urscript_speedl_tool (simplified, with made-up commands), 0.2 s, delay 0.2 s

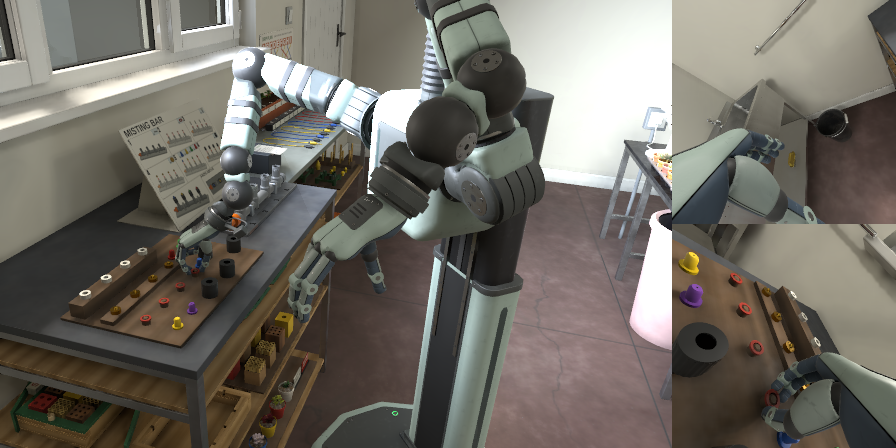R -292 635 1064, -4 100 -1, -96 -4 -27, 15, tips 13 25 104, 20 55 105, 5 52 105, -9 34 53. L 19 317 491, 0 100 0, 91 0 42, 81, tips 13 10 103, 18 -89 104, 3 -89 105, -11 -90 102. Base. Camera 662, 2 43 90, 100 -5 0

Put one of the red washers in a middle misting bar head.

right: speedl(in_tool([-0.073, -0.003, -0.111, 0.00, 0.00, 0.09]), a=5)
right: rq_move(218)
right: set_thumb([0.000, 0.000, 0.000])
right: set_index([0.000, 0.000, 0.000])
right: set_middle([0.000, 0.000, 0.000])
right: set_ring([0.000, 0.000, 0.000])
left: speedl(in_tool([-0.003, -0.001, 0.001, 0.00, 0.00, 0.00]), a=5)
left: rq_move(0)
left: set_thumb([0.000, 0.000, 0.000])
left: set_index([0.000, 0.000, 0.000])
left: set_middle([0.000, 0.000, 0.000])
left: set_ring([0.000, 0.000, 0.000])
set_base([0.000, 0.000, 0.00])
